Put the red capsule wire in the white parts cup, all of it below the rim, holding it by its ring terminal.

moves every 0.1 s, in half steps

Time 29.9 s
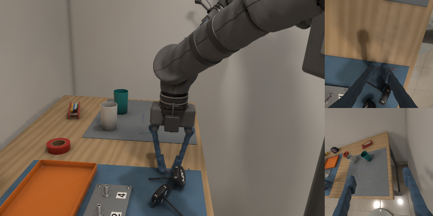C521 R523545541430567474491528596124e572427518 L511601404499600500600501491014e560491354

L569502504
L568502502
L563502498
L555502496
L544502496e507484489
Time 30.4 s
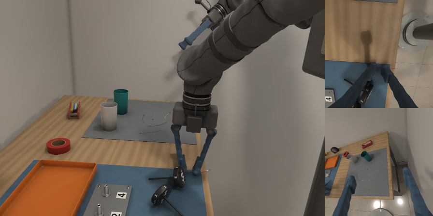C521 R523545541430567474491528596124e572427518 L523601404499600500599501486014e562486349

L535502496501500497500e505486493
hold
hold
L506502499
hold
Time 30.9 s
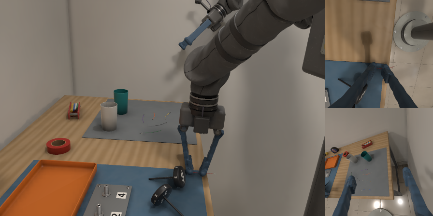C521 R523545541430567474491528596124e572427518 L527601404500600500599500486014e563485348

hold
hold
hold
hold
hold
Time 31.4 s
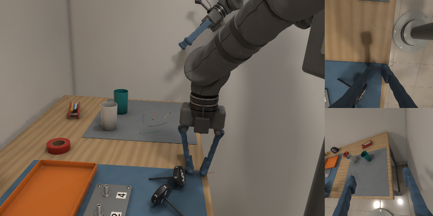C521 R523545541430567474491528596124e572427518 L527601404500600500599500486014e563485348

hold
hold
hold
hold
hold
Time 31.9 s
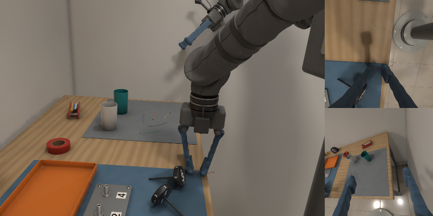C521 R523545541430567474491528596124e572427518 L527601404500600500599500486014e563485348

L500498500
L502492499500498500500
L506482499500484500500
L509474499500472500500
L507478500500474500500
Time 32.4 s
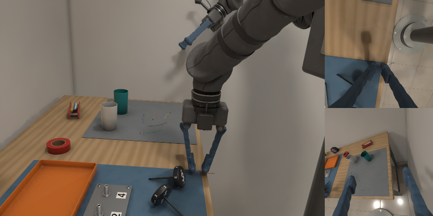C521 R523545541430567474491528596124e572427518 L528599403500600500600500495014e563483348

L504486500500484500500
hold
L500498500
hold
hold
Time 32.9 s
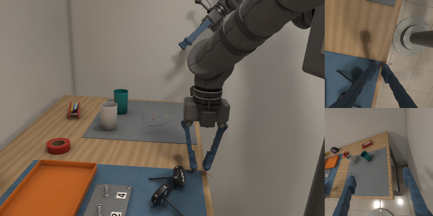C521 R523545541430567474491528596124e572427518 L528598403500600500600500499014e564482347

hold
hold
hold
hold
hold
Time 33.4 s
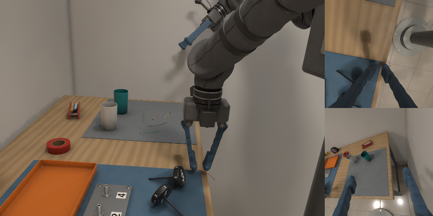C521 R523545541430567474491528596124e572427518 L528598403500600500600500499014e564482347

hold
hold
L500500500500464500500
L500500500500428500500
L500500500500400500500
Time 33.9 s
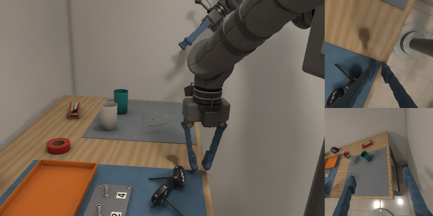C521 R523545541430567474491528596124e572427518 L528598403500600500597500522014e564482347

L500500500500390500500
L500500500500386500500
L503500498501390502500
L522502494508414507500
L543502491515444514500e525494439
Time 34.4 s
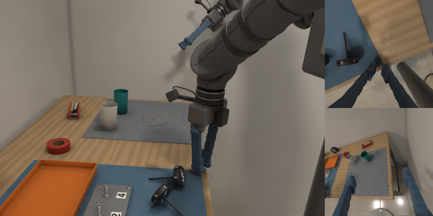C521 R523545541430567474491528596124e572427518 L530598403498600502558500581014e564482345

L559502489521466520500e536504415
L560502491525476523500e542514404
L553502495527478523500e546534400
L542504497529478522500e549556398
L530514499530478524500
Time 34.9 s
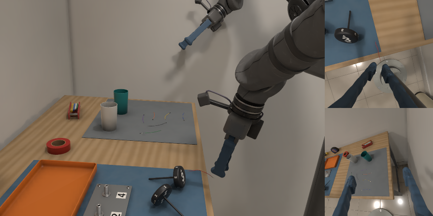C521 R523545541430567474491528596124e572427518 L541598401480597517543493590014e573486327

L518526499529480522500
L512538500527482519500
L505542501522486515500
L503532501515490510500
L500518500508496507500
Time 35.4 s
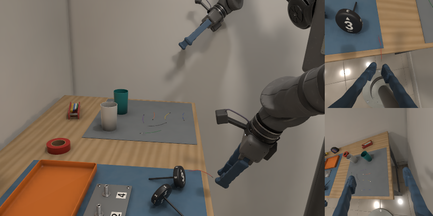C521 R523545541430567474491528596124e572427518 L542605401467590529534483592014e581503314

hold
hold
hold
hold
L501506502512504497500e520516479
L501510506525510495500e541532463
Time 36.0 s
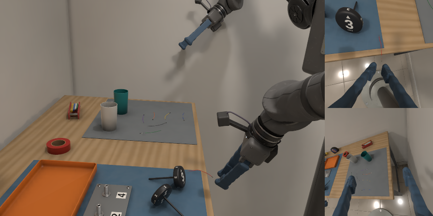C521 R523545541430567474491528596124e572427518 L542606402466589531535481592014e582505312

L501512506534512492500e548534456
L501510509537514492500
L501510509540516493500e530510476
L498508508538514494500e515500487
L495504503529508497500e506496494
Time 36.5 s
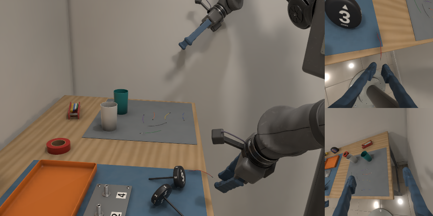C521 R523545541430567474491528596124e572427518 L543609403476580555542457580014e590509305

Le502496499
hold
hold
hold
hold
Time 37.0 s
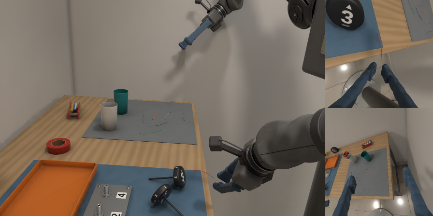C521 R523545541430567474491528596124e572427518 L542609403476576561543452576014e590509305

L493498504e497502502
L488496507e496506505
L484496509e496510505
L484496509e498512504
Le499508503
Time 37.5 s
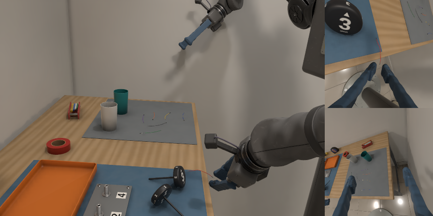C521 R523545541430567474491528596124e572427518 L540608405477576561543452577014e589510306

hold
hold
hold
L500500500500500500493
hold
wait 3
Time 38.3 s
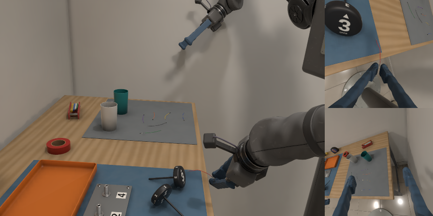C521 R523545541430567474491528596124e572427518 L540608405477576561543452577004e589510306

hold
L500500500500500500495
hold
hold
hold
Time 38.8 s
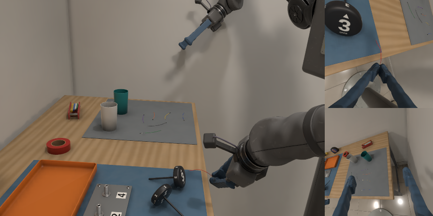C521 R523545541430567474491528596124e572427518 L540608405477576561543452577000e589510306

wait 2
L500494500e505502497
L500486500e509504492
L498474501e515504489
L496464500e512494489
L491456501
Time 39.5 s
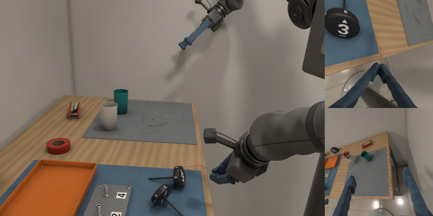C521 R523545541430567474491528596124e572427518 L539604405477576561543452577000e591511305

L487454501
L489466502
hold
hold
hold
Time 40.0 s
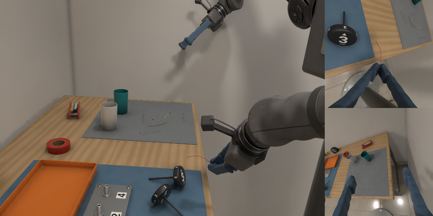C521 R523545541430567474491528596124e572427518 L538598405477576561543452577000e591507304

hold
L492488507504492495500
L483474514508484491500
L470460524513474486500
L459452533515468482500
L451448540518464478500e478496517
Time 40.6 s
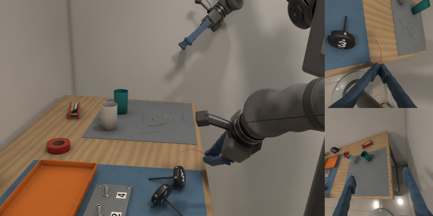C521 R523545541430567474491528596124e572427518 L534593408474574562530445578000e590507305

L447448544519462477500e475498521
L445450545521462476500e475500524
L444454546522462478500
L442456547522462478500
L442458547522462478500
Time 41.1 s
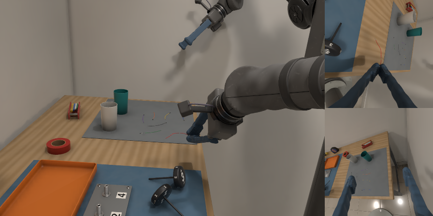C521 R523545541430567474491528596124e572427518 L522583417469570565499432573000e585508310

L440460548524464477500
L440462548524464477500
L438464549524464477500
L438466549524464477500e469514539
L438466549525466476500e468514541
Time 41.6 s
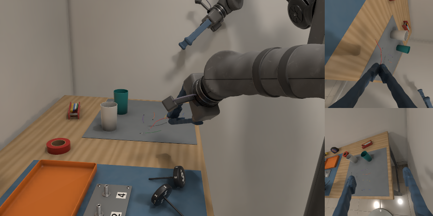C521 R523545541430567474491528596124e572427518 L510575428464564567470424557000e579511317

L438468549525466476500
L437468550527466475500
L437470550526466473500
L437470550527468475500
L437472550527468475500
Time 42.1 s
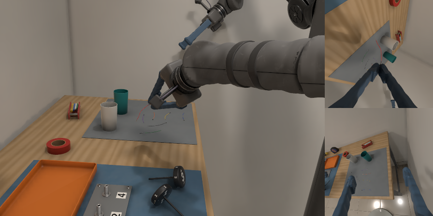C521 R523545541430567474491528596124e572427518 L497569438459559570445423532000e572515326

L438474552527468475500
L437474550529468474500e472520555
L438476552529470474500
L435476551529470474500
L436478553529472474500
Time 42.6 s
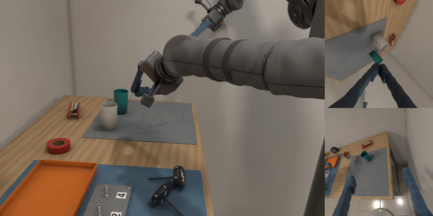C521 R523545541430567474491528596124e572427518 L484564448454553571427432504000e566520337

L435480551529472474500
L436482553531472473500
L435484551532472475500
L434486554532472475500
L433488552533474474500
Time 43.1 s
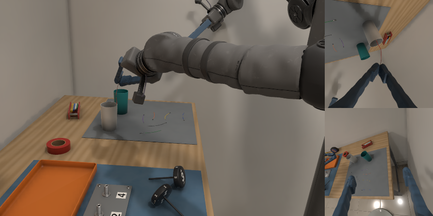C521 R523545541430567474491528596124e572427518 L471560459450546573417449475000e562525352

L433492552532474472500
L435498551532476472500
L443506545528478477500
L454514536524482482500
L471512521515488489500
